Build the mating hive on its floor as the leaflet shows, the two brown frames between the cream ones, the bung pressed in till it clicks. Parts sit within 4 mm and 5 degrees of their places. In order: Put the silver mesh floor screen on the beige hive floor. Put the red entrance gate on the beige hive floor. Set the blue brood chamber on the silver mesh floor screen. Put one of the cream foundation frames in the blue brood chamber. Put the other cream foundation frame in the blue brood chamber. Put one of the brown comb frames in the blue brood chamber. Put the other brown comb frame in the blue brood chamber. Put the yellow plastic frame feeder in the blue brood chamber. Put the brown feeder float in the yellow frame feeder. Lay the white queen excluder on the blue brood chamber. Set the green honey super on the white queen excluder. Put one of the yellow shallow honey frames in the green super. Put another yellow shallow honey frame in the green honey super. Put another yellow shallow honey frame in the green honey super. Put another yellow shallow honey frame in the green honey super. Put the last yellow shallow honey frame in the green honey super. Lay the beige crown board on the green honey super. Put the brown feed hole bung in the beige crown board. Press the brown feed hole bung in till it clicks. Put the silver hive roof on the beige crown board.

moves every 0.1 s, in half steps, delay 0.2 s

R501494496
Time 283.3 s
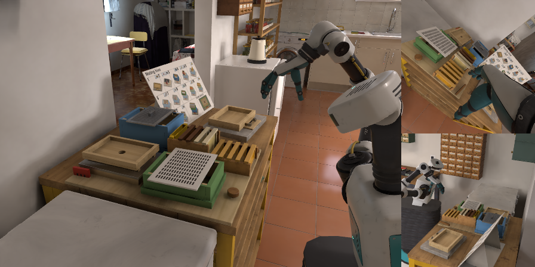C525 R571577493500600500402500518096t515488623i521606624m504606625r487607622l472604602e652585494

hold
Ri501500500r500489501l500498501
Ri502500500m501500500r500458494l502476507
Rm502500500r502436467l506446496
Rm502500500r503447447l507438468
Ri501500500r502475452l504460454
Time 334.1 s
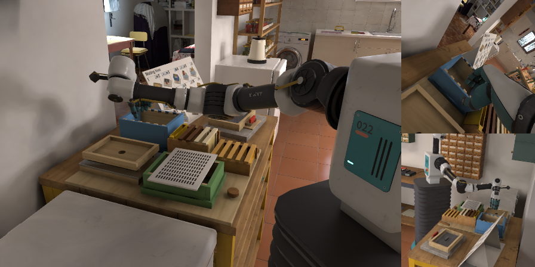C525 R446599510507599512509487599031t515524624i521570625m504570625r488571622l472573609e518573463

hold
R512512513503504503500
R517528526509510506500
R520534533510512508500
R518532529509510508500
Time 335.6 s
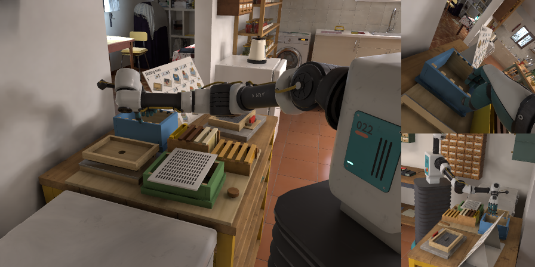C525 R449607518503598518517481597031t515524624i521570625m504570625r488571622l472573609e523573466

R503482513
hold
R504496499502500500500
R505496497
R505496497
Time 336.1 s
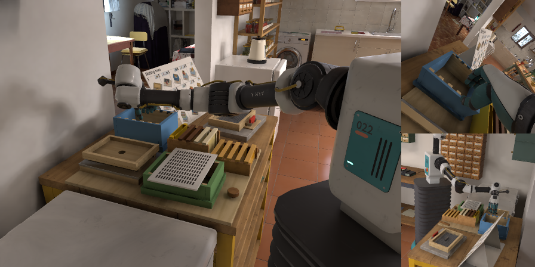C525 R449605520503598519517481597031t515524624i521570625m504570625r488571622l472573609e522572466

B503501500
B512503500
B522504500
B527505500
B522505500
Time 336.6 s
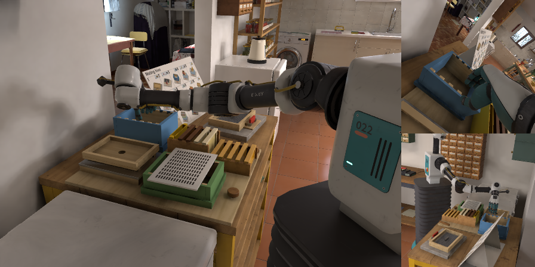C525 R446605518503598519518481597031t515524624i521570625m504570625r488571622l472573609e518572463

B512503500
hold
hold
hold
hold
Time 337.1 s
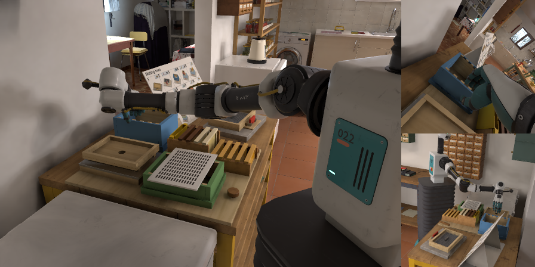C525 R441605515503598519518481597031t515524624i521570625m504570625r488571622l472573609e514572460

hold
hold
hold
hold
hold
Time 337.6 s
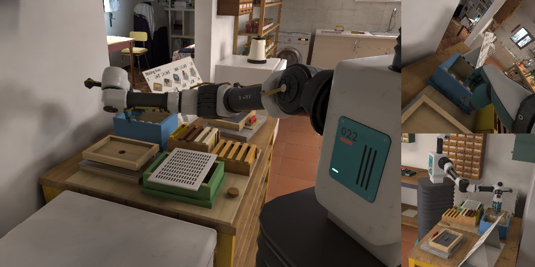C525 R440605514503598519517481597031t515524624i521570625m504570625r488571622l472573609e513572460

R512500513
R517504526
R519504535
R518502530
R513500517
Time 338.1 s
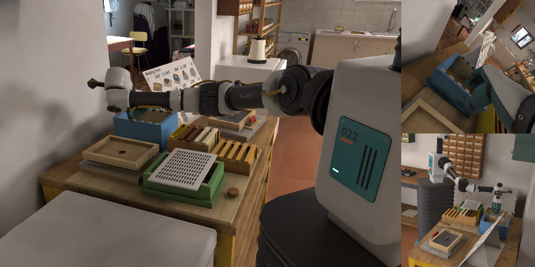C525 R442606519503598519517481597031t515524624i521570625m504570625r488571622l472573609e515570462

R507496504500498500500
R505496497
hold
hold
hold
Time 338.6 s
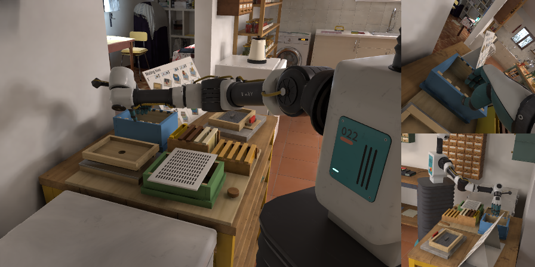C525 R443607521503598519517481597031t515524624i521570625m504570625r488571622l472573609e516568463

hold
hold
hold
R505496495
hold
R507496495
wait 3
R505516495
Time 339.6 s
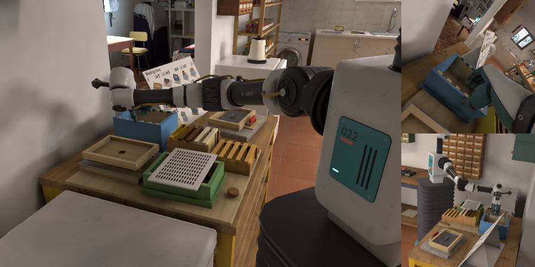C525 R443607521503598519517481597031t515524624i521570625m504570625r488571622l472573609e517567464

R503536495
R503552495
R503554497
R505556497
R505556497
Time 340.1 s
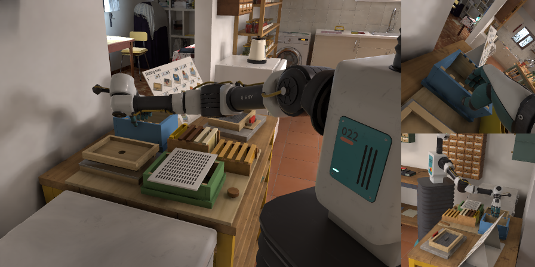C525 R443617521503598519517481597031t515524624i521570625m504570625r488571622l472573609e515575460

R505552497
R503542497
R503524497
hold
hold
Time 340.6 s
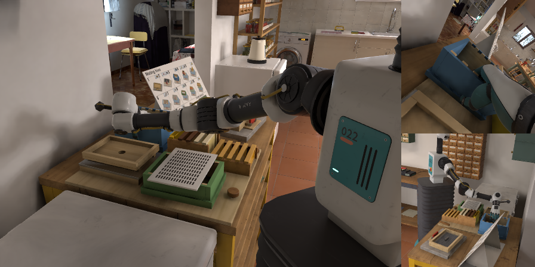C525 R443629521503598518517481597031t515524624i521570625m504570625r488571622l472573609e513582454

hold
hold
hold
R504494499
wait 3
Rt500504500i500496500m500495500r500495500l500495500
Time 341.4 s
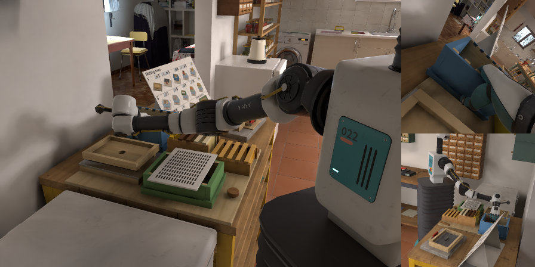C525 R443629521503598519517481597031t515524624i521570625m504570625r488571622l472573609e513582454

hold
Rt500504500i500496500m500495500r500495500l501495500
Rt500504500i500496500m500495500r500495500l501494500
Ri500496500m500495500r500495500l500494500
Rt500504500i500496500m500495500r500495500l500495500
Rt500504500i500496500m500495500r500494500l500495500
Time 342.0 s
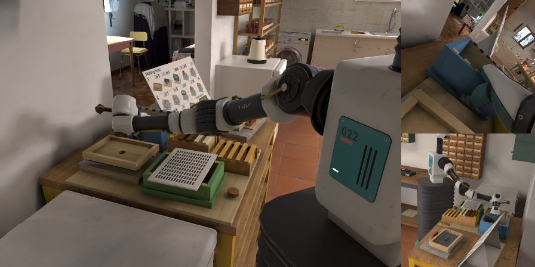C525 R443629521503598519517481597019t515529624i521564625m504563625r488563622l473564609e513582454

Ri500496500m500495500r500495500l500494500
Rt500501500i500496500m500495500r500494500l500494500
Rt500499500i500501500m500495500r500494500l500494500
Rt501507498i500497499m500499499r500497500l500498500
Rt502520493i499491497m500496497
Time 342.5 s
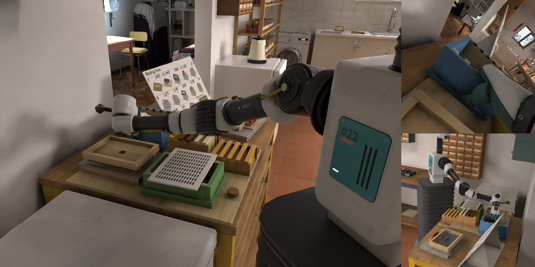C525 R443629521503598519517481597012t515531625i521560626m504557626r488555622l472556609e513582454

Rt503531487i499485494m500494495r500498499
Rt503531487i499485494m501492496r500497498
R503486497i500484494m501491496r500494497
R503468497
R501442494502498498500
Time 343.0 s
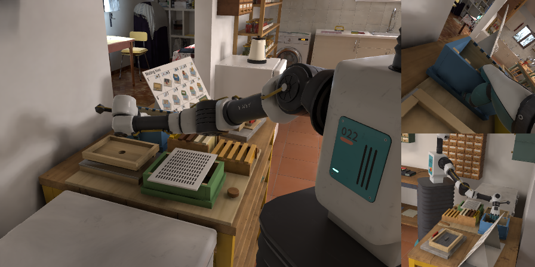C525 R443629521503598518517482597008t516535624i521559625m504557625r487555622l472555609e513582454

R498416489505496495500r501495498
R491400474508488491500
R481396455509480488500
R475406437507472485500
R472426420505468485500
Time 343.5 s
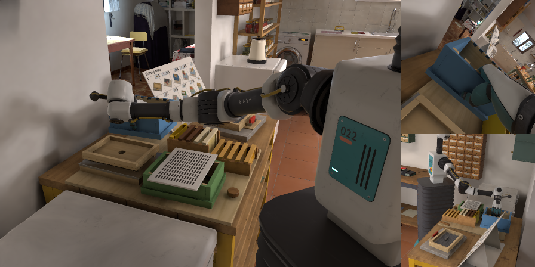C525 R440611517507597522508477597008t516534624i522559625m504556625r487554622l472555609e514575459

R470444412503464486500
R471460408499464487500
R473474406496462489500
R475488407494462490500
R477494409493462492500
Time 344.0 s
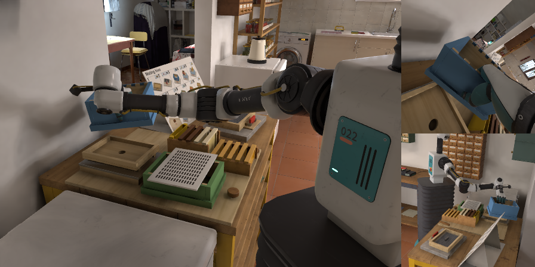C525 R432598495511596525475479594008t516534624i522559625m504556625r487554622l472555610e513575458

R479498408493462494500t501530486r501494497
R480500410493462496500
R482504412493462496500
R484504415493462496500
R486506413492462498500l501499499
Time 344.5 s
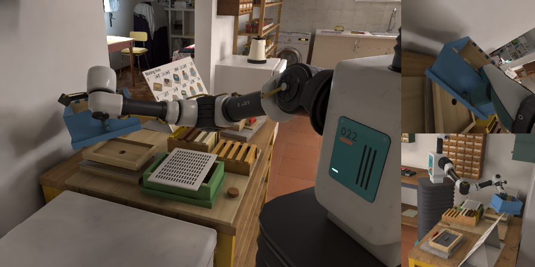C525 R425600470508597521441488580008t516534624i522559625m504556625r487554622l472556610e512581454

R485504415492462498500
R487504417492462498500
R489502420492462500500
R492504423494460501500
R493504427494462501500
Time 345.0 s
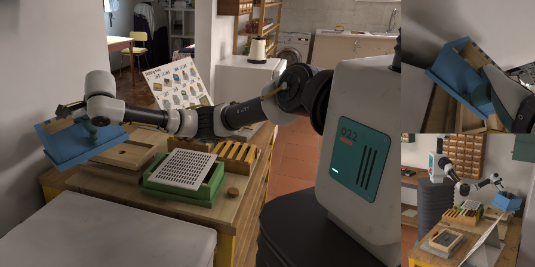C525 R421602451505599516419495559008t516534624i522559625m504556625r487554622l473555609e511587449

R493504429494462501500
R494502433496462501500
R497502436498460502500
R498502442498460502500
R499504449498462502500
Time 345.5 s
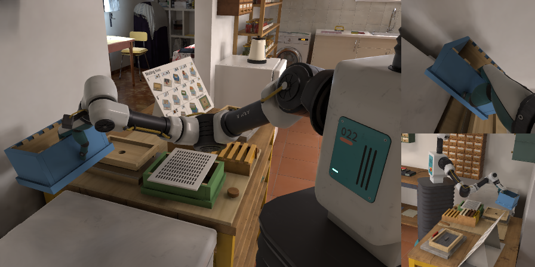C525 R419605433501599512404498528008t516534624i522559625m504556625r487554622l473555609e511591446

R499504459498468502500
R500502471500476502500
R501498484500484502500t500530487i498484493
R502496492
hold
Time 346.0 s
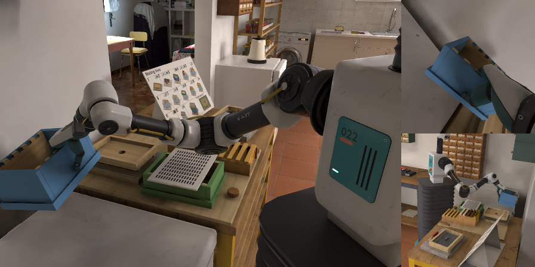C525 R418607424499599511400499502008t516534624i522559625m504556625r487554622l473555609e512592445

R502492498501500504500
hold
Rl499500500
hold
hold
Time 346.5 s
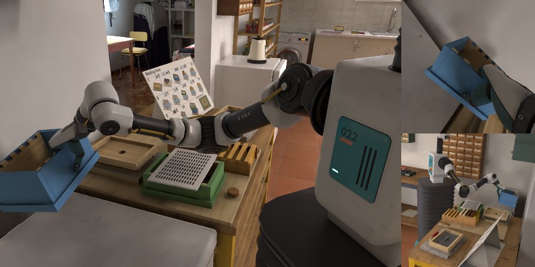C525 R418607424498599511400498501008t516534624i522559625m504556625r487554622l472555609e512592446

hold
hold
R500494498
hold
Rr502493497l501499500
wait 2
R502488498t500530487r500494497
R502474498499500504500e502480502
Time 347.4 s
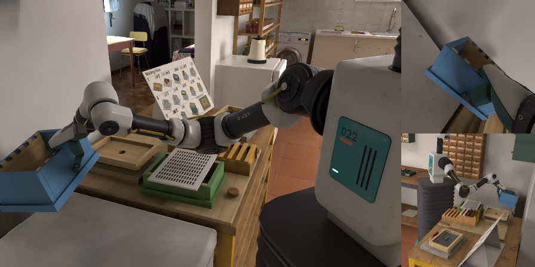C525 R418607424498599511400498501008t516534624i522559625m504556625r488554622l472555609e512592445

R500456498e500464498
R502440498e499452496
R505442497e499454496
R505450497e500458498
R502456498e500460498
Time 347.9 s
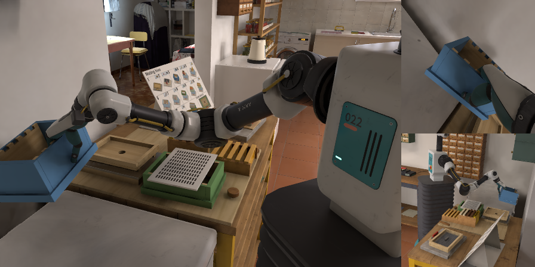C525 R418598424498599510400498501008t516534624i522559625m504556625r487554622l472555609e511584444

R502464498502500502500e502464498
R502476498e507468497
R502488498
hold
hold
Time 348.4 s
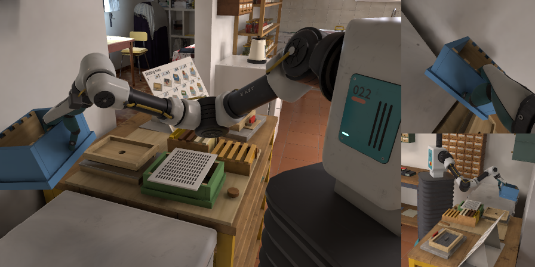C525 R417591424498599511400498501008t516534624i522559625m504556625r487554622l472555609e512577443

hold
hold
B500500499
B496497494
B490493485
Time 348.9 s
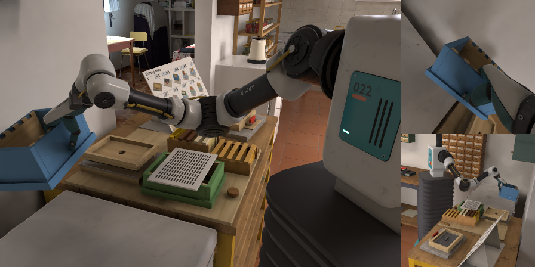C525 R418591424498599511400498501008t516534624i522559625m504556625r487554622l472555609e512577443

B482488475
B476484465
B470481457
B466479451
B463477448
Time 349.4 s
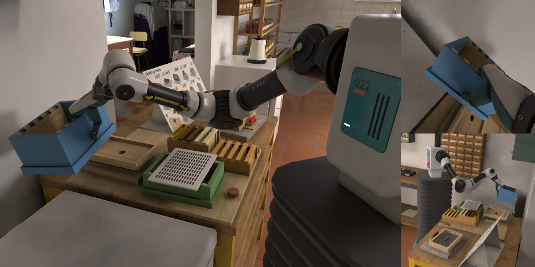C525 R432591450499599511401498511008t515534624i522559625m504556625r487554622l472555609e529576461

B463477447
B463477447
B465478449
B469480455
B474484462
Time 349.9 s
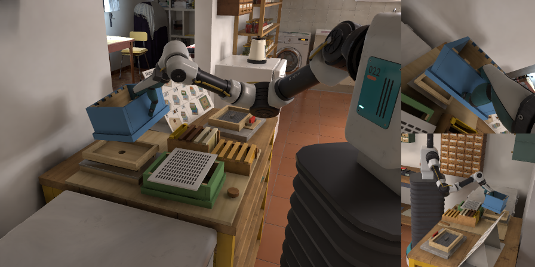C525 R470591498501599511405498532008t515534624i522559625m504556625r487554622l472555609e562577485

B480487471
B487491481
Rt499530487i498483493r502493497 B494496491
B497497495
B496493490
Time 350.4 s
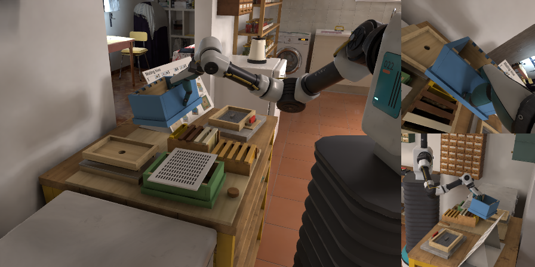C525 R487591514502599511408497539008t515534624i521559625m504556625r488554621l472555609e580577495

Ri499484493r501495498 B492487481
B487481472
B483476465
B481472460
B478469456
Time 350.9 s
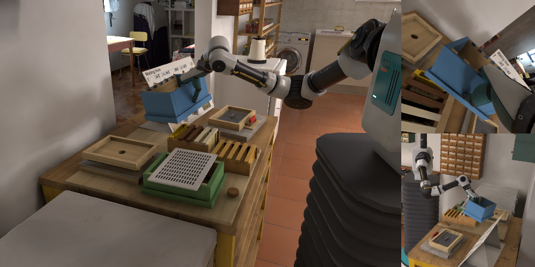C525 R504591534503599511412498547008t515534624i519558625m504556625r489555622l472555609e595576506

B477468452
B477468452
B477468452
B478469454
B480472458
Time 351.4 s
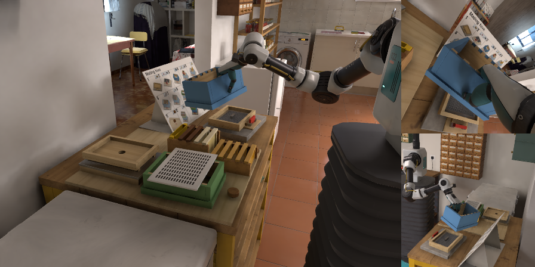C525 R538591563505599510420498560008t515534624i519558625m504556625r489555622l472555609e626577523

B483475463
B486480471
B490485479
B494491487
hold
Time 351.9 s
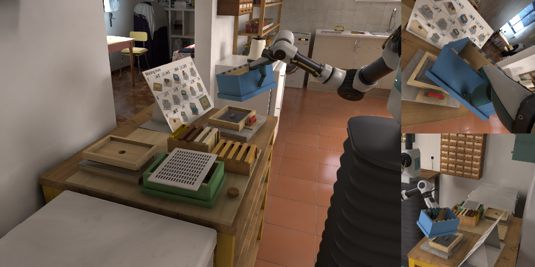C525 R569591583506599509428497570008t515534624i519558625m504556625r489555622l472555609e650577531

hold
hold
hold
hold
hold
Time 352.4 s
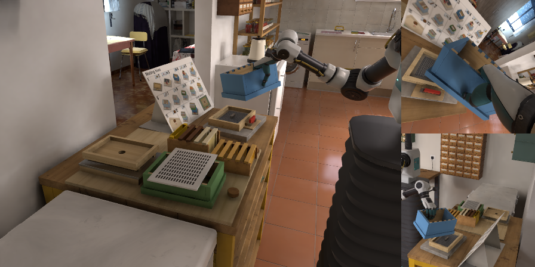C525 R570591583506599509429498570008t515534624i519558625m504556625r489555622l472555609e652577532

hold
Rt501530486r500495498l499500500
hold
hold
R493504494501494504500
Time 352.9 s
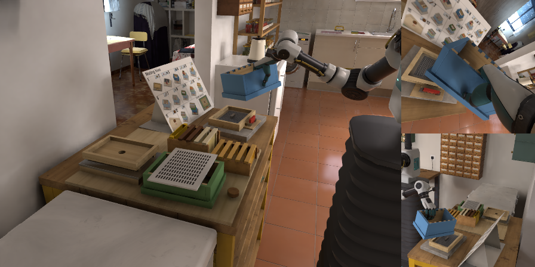C525 R571591584506599509429498570008t515534624i519558625m504556625r489555622l471555609e652577532

R486518491503486507500
R476534487502478511500l502499500
R471544484501470515500
R467550481503468517500
R467552481503466517500
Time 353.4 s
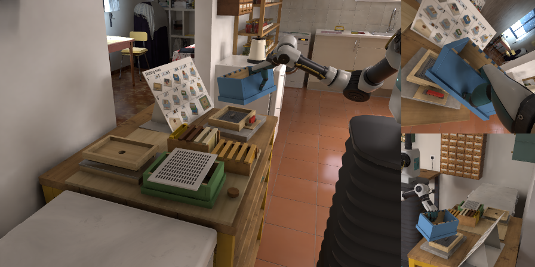C525 R566598582499600509420493559008t515534624i519558625m504556625r488555622l472555609e655579531

R470552479503468517500i501485494l499499500
R474548480503470517500
R479538483503476515500
R484524486501482513500
hold
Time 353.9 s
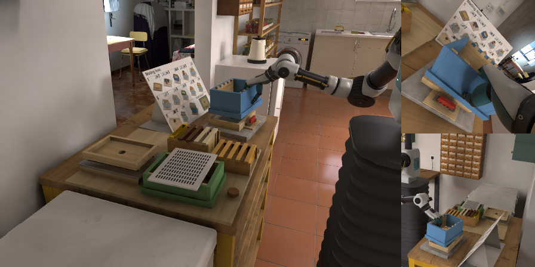C525 R558612578484598508408482536008t515534624i521558625m504556625r488554622l472555610e657583527

R499498494501496504500
hold
hold
hold
R500494498
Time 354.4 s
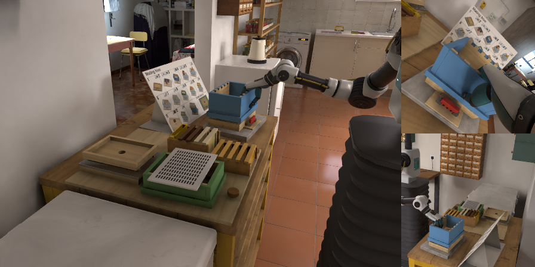C525 R557614577481598507407480532008t515534624i521558625m504556625r488554622l472555610e657584526

hold
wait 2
R504498489505500505500
R508500481510500510500
R510502482510500510500
R507498485509500508500
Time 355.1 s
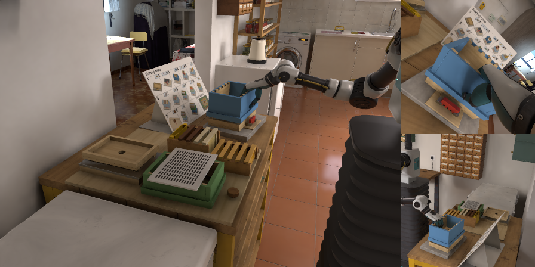C525 R557615576479597510408477531008t515534624i521558625m504556625r488554622l472555610e660584526

R504502491505500505500
R501508494
R498508498
R498504500
R499498506
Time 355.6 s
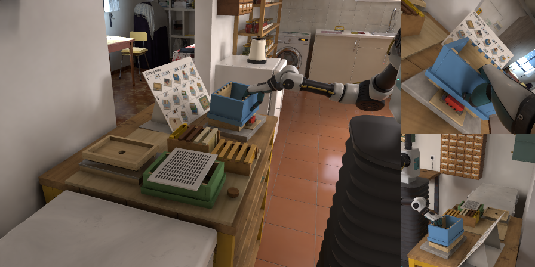C525 R558618574476596513409473530008t515534624i521558625m504556625r488554622l471555610e663586524

R497496512
R496492511
R496494509
R499496506499500504500
R501500504495500505500
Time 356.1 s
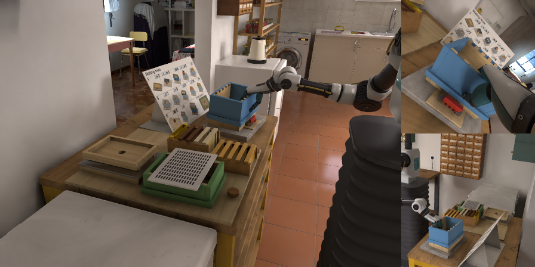C525 R557619577476596513409473530008t515533624i521558625m504556625r489554622l472555610e660586524

R503500505
R501500504497500503500
R499498504498500500500
R497498503497500495500
R495496503497500495500
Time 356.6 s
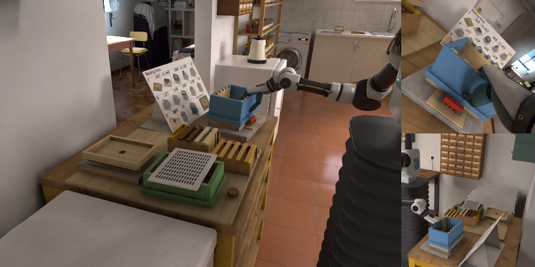C525 R557620577475596508409474531008t516533624i521558625m504556625r489554622l472555609e660585525

R496496501499500496500
R498496498500500498500
R501496494500500498500
R501498494
R501500496
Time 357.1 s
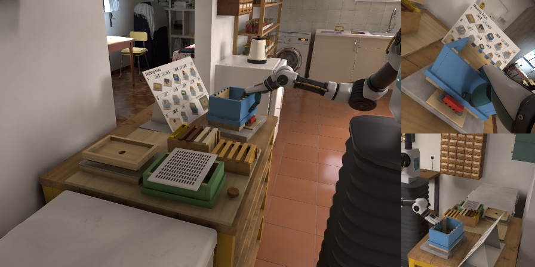C525 R557620578480598506408479532008t515534624i521558625m504556625r489554622l471555609e657585525

R501498496
hold
hold
hold
hold
hold
hold
R500494498
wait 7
R501496496500500500500t500522492i499490496m500495497r500497499
Rt500506498i500497499m500498499r500499500
Rt500499500i500501500m500501500r500501500l500501500
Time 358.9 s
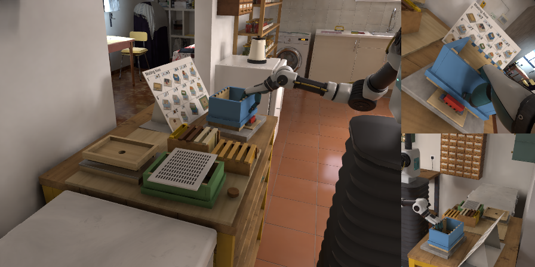C525 R557621577480598506408479532008t515534624i521558625m504556625r488554622l471555609e656586525

Rt500497500i500503500m500503500r500503500l500503500
Rt500495500i500505500m500507500r500506500l500507500
Rt500490500i500513500m500514500r500516500l500514500
Ri500514500m500511500r500513500
Rt500495500i500508500l500509500
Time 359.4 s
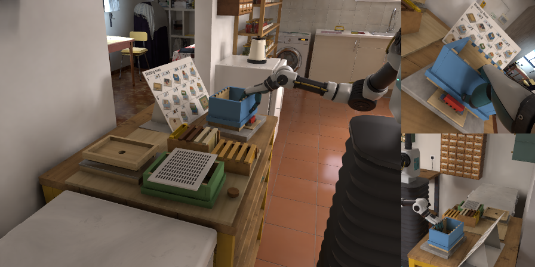C525 R557620577480598506408479532021t515528624i521565625m504564625r488561622l471562610e656585525

Ri500499500r499503500l501506500
Rt500501500
R500494498
R500484498
R500470498
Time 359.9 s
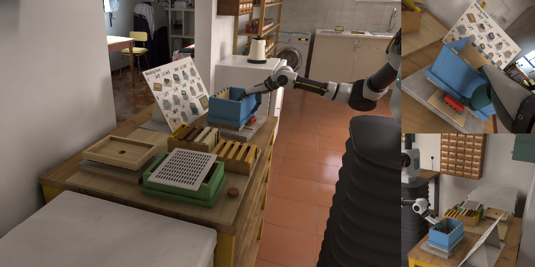C525 R557620577480598506408479532032t515523624i521570625m504570625r487571622l472573610e657585525

R499452496
R501438496
R500430498
R500428498
R498440498
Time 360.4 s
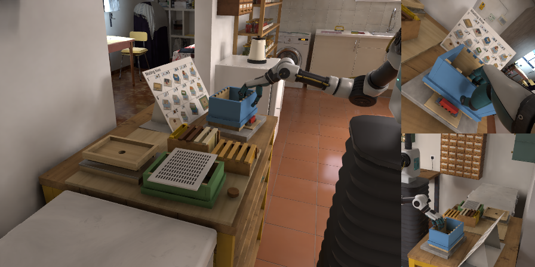C525 R557607577480598506408479532031t515523624i521570625m504570625r487571622l473573610e658580529

R498456498
R500476498
hold
hold
hold
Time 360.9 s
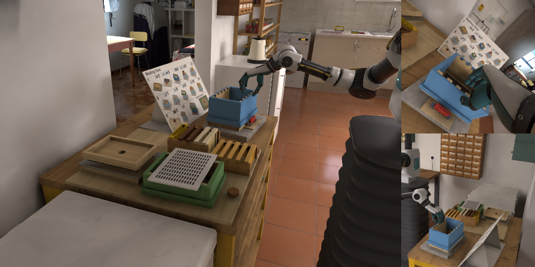C525 R557600577480598506408479532031t515523624i521570625m504570625r487571622l473573610e659576532

hold
Ri500501500
Rt500496501i501507502m500502501r500498499
Rt499484502i501518502m500512502r501485491l501495499
Rt500473501i502529501m501525502r502471472l504477488
Rt500470498i502528497m502531499r502473457l507465466
Rt500478497i502519497m502525498r502485456l505474456
Rr501496474l502489463
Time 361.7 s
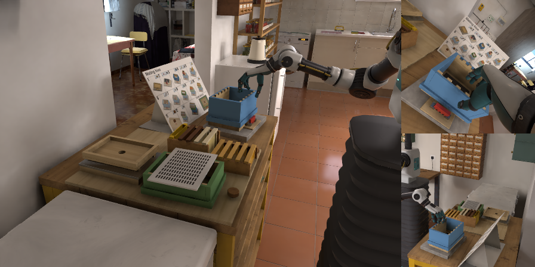C525 R557600577480598506408479532089t515495625i523600626m505598627r489541587l478542588e659576532

Rl500499484
Rr500500498
Rr500500498l500500498
Rr500500498l501500498
Rr500500498
Rl500501499
R499492487t500517502i500484502m500488500r500501499
R494486472501500496500r500501499
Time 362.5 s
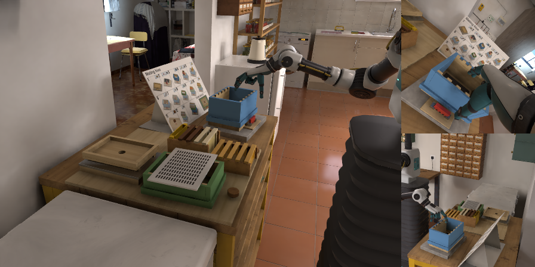C525 R557600577480598506408479532096t515488623i524606624m506607625r490539567l479538561e659576532

R490480451499500494500i500486501m500488500
R485476429500500490500t500509500i500490500m500488500
R486478413498500489500t500509499i500490499m500488500
R488484403499500487500t500511500i500490500m500488500
R492492402499500487500t500510500i500489500m500488500
